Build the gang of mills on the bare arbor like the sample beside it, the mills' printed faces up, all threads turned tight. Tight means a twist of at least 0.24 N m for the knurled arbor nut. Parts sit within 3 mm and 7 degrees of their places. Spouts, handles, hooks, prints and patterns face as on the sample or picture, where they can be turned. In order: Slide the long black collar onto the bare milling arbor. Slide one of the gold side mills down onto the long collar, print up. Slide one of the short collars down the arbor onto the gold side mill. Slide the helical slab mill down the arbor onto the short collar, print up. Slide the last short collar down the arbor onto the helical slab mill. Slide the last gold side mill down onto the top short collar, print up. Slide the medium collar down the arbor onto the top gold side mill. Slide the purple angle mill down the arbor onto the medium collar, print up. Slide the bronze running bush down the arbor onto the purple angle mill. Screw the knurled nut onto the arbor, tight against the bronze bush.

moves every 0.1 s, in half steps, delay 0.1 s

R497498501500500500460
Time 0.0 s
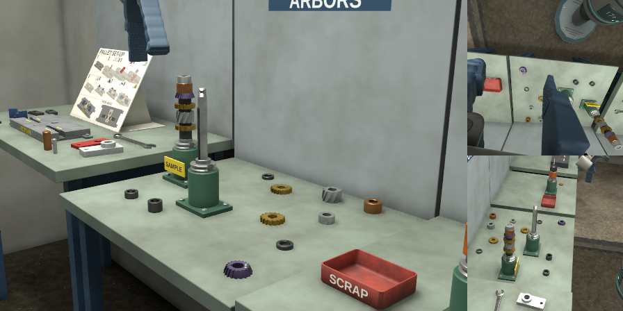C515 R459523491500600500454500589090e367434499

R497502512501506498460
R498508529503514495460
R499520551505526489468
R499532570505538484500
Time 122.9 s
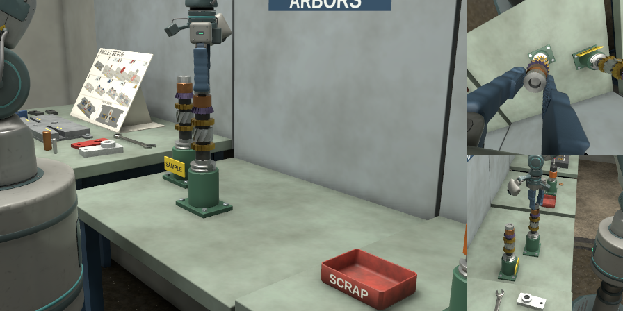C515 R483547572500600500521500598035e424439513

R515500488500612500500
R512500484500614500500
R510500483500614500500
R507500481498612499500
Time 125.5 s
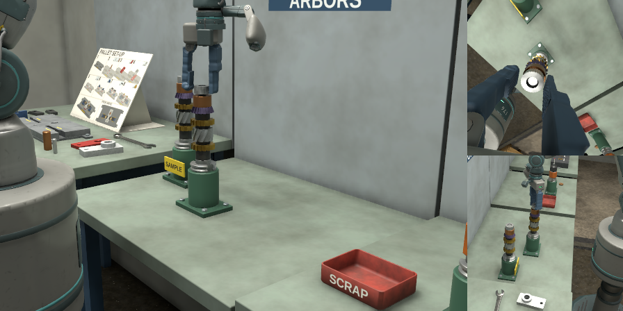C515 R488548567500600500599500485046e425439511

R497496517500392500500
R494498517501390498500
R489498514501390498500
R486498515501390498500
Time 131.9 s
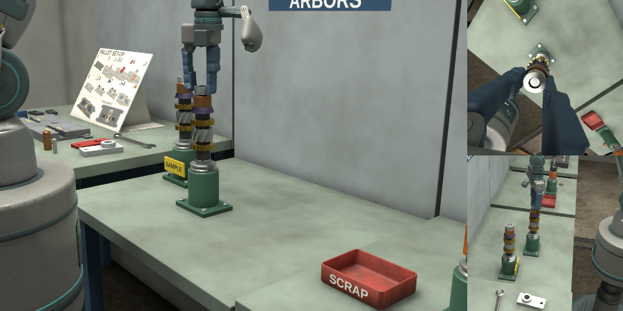C515 R486548566500600501589500454035e424438510

R499498494500520500500
hold
R499498497
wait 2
R499498497500500500512
hold
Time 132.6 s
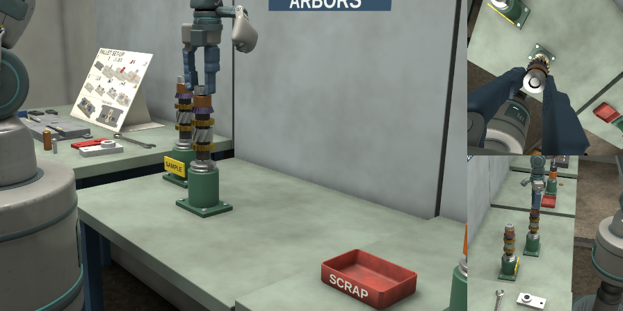C515 R486548566500600501584500446035e424438509

hold
hold
R499496497500496500500
R501496498500490500500
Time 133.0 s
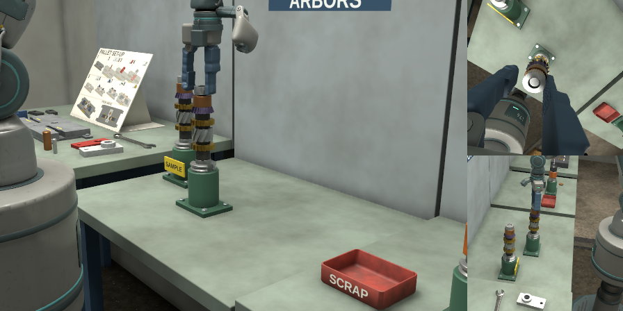C515 R486548565500600501584500446047e424438509

R504496500500472500500
R507496504500448500500
R507496511500424500500
R502496515500404500500
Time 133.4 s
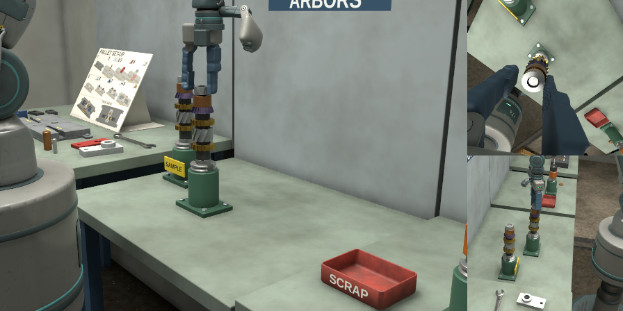C515 R488548566500600501595500469047e425439510

R498498518500394500500
R494498517501390498500
R492498516501390498500
R489498514500390500500
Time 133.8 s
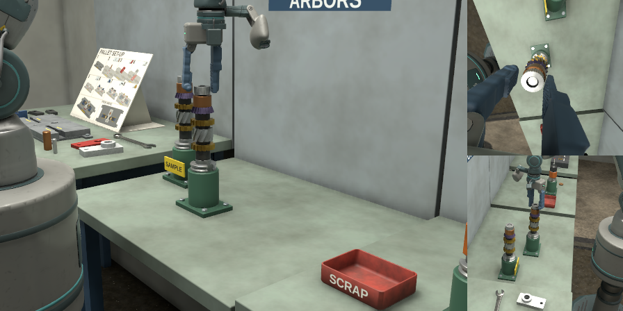C515 R487548570500600500592500540047e425439513

R485498512500390500500
R482498510500390500500
R480496506502390501500
R477496502502390501500
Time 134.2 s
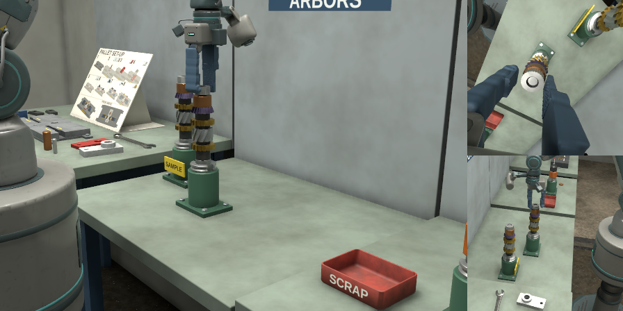C515 R485548573501600500538500592047e424439513

R479498499500388500500
R480498495500388500500
R480498490500390500500
R481498486500390500500
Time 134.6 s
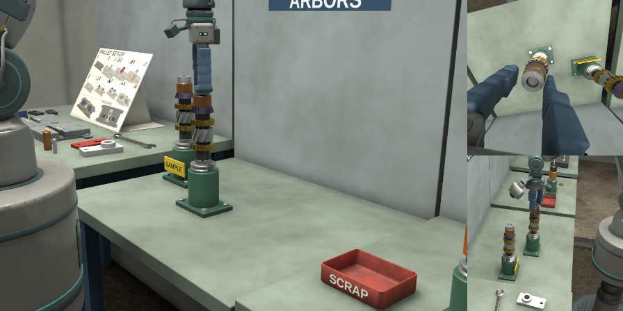C515 R481548573501600500463500593047e422438512

R482496484500390500500
R485498482500390500500
R491498480499390502500
R495498478499390502500
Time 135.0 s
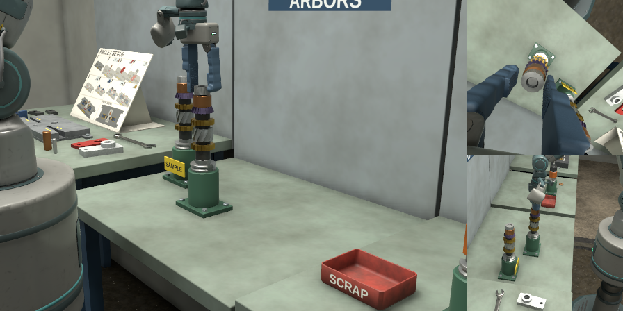C515 R477548570501600501405501532047e420437510

R498498477500390500500
R500496477500390500500
R505496477500390500500
R508498479498390499500
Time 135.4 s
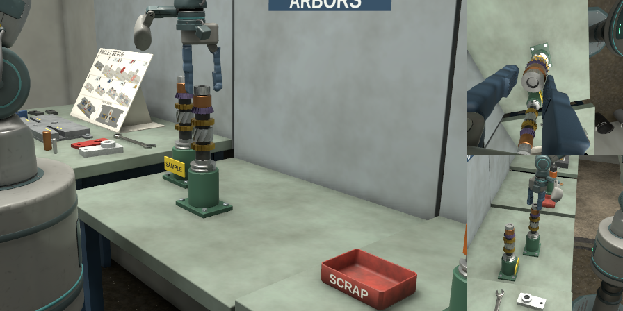C515 R477548566501600501406501467047e419436507

R512498481498390499500
R514498485498390499500
R518498490500390500500
R519498493500388500500
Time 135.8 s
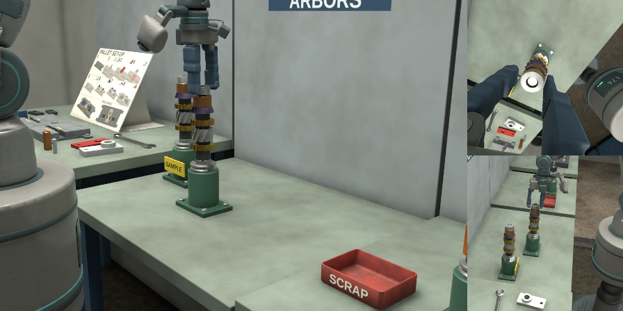C515 R480548563501600501455501411047e420436507

R518496494500396500500
R514498497498412499500
R511498502499434497500
R506498506501454498500
